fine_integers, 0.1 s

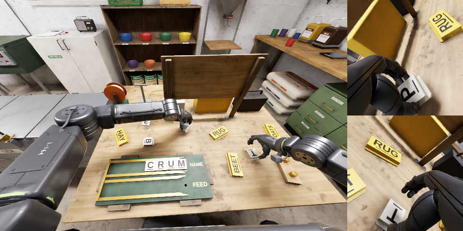R 369 -380 55, 0 0 -100, 99 11 0, 56, tips 13 5 104, 20 74 105, 5 74 105, -8 34 55, -18 33 50. L 524 -80 47, 0 0 -100, -69 72 0, 38, tips 13 -14 104, 20 -64 105, 5 -64 105, -8 -34 52, -17 -33 46. Base. Camera 133 -5 539, 69 -2 -72, -3 -100 0
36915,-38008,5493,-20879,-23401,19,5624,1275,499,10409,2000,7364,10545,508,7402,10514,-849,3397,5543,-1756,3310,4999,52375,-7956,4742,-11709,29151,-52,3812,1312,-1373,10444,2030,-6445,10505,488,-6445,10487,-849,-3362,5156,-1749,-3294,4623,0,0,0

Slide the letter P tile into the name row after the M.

36899,-38008,5500,-20883,-23401,19,5585,1269,526,10410,1997,7385,10548,511,7385,10512,-854,3373,5545,-1766,3315,4977,47845,-8794,7571,-9257,30030,-33,2313,1584,-4345,9543,1882,-4776,10122,438,-4886,10009,-857,-3371,5065,-1742,-3289,4530,-2,1,-3
